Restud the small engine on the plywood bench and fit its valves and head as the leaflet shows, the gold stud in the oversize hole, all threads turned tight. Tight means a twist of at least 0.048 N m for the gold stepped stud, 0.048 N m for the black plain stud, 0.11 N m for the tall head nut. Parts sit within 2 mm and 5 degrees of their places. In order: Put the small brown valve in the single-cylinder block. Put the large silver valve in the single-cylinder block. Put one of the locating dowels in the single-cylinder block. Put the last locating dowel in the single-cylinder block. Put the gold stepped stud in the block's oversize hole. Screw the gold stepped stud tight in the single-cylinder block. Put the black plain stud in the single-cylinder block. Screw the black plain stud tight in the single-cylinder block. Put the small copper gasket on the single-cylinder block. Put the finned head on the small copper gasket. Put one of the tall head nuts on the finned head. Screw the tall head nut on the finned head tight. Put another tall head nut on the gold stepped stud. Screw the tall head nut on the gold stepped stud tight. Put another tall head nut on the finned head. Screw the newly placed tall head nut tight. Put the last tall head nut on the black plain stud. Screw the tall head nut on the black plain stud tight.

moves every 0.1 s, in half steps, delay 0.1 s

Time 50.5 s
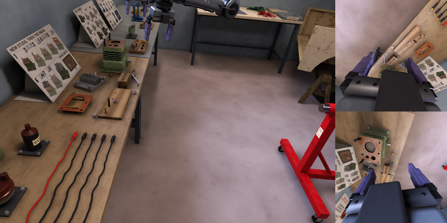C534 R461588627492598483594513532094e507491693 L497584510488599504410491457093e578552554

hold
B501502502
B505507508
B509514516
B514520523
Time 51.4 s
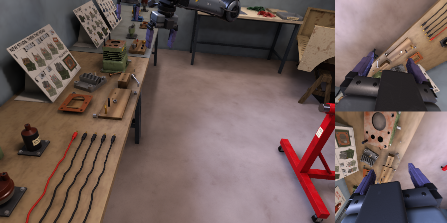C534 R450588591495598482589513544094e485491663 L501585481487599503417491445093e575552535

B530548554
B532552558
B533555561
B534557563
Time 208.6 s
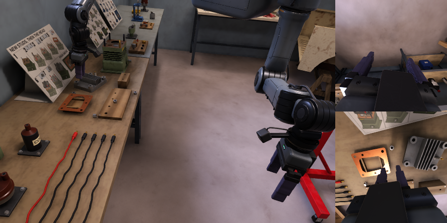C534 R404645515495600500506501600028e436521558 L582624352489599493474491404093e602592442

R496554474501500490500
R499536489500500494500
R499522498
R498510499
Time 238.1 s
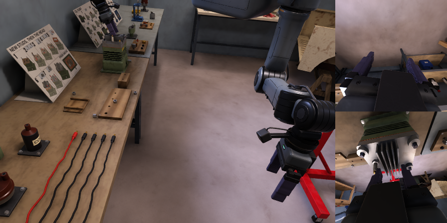C534 R431612615539592500500500600055e459498593 L582624352489599494474491404093e602592442

R521466466499464520481
R525482453498450524500
R531498438497440526500
R538514427496434522500
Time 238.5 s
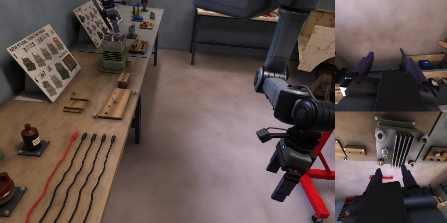C534 R437607605519598510465497593053e473482599 L582624352489599494474491404093e602592442

R542526418494428515500
R543536410493424511500e509498505
R546542407493424504500
R546548407494424500500
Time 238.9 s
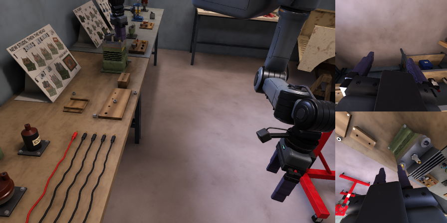C534 R446615585504599512419496559036e474481600 L583624352489599493474491404093e602592442

R545552408496424501500
R543556408496426501500
R543558410498426501500
R542560412497426503500
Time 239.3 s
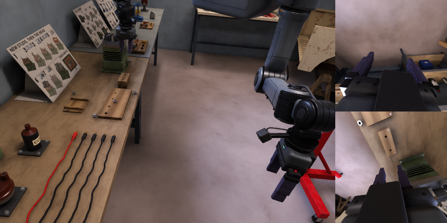C534 R456627565497599510400496504036e463492596 L583624352489599493474491404093e602592442

R542564412498426501500
R540568413498426499500
R537572415497424497500
R538574421496424493500
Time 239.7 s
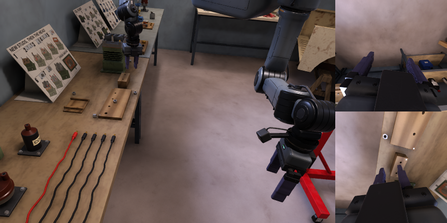C534 R465642545493600505414496448036e452512587 L583624352489599493474491404093e602592442

R533572432496432491500
R525568447498442491500
R516556463498458493500
R510540480499474496500
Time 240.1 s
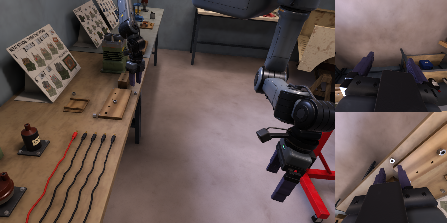C534 R471658533498600500445499416036e448529577 L583624352489599493474491404093e602592442

R504522493501488498500e493518481
R501508498501496498500
hold
hold
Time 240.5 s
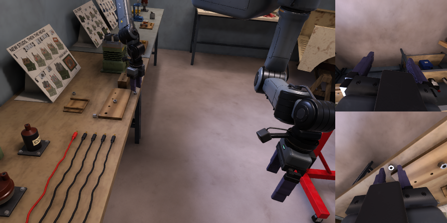C534 R471660532500600501450501413036e447531575 L582624352489599493474491404093e602592442

hold
R500500500500500500486
hold
hold
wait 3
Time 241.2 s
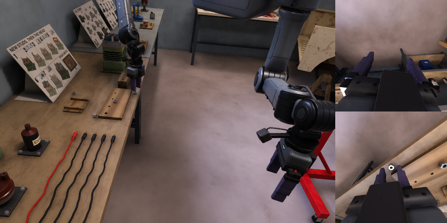C534 R471660532500600501450501413022e447531575 L583624352489599493474491404093e602592442

hold
hold
R500508500498504499500
R500520500498508499500
R502528499500506500500
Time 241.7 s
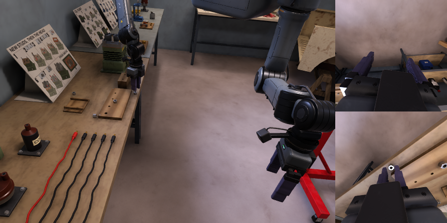C534 R471662532500600500448500415022e447533574 L582624352489599494474491404093e602592442

R502532499500504500500
R500526500
R499516502
hold
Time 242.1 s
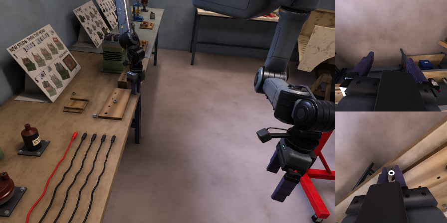C534 R472668532500600500446500416022e447537572 L583624352489599493474491404093e602592442

R501502498
R501500498500502500478
hold
hold
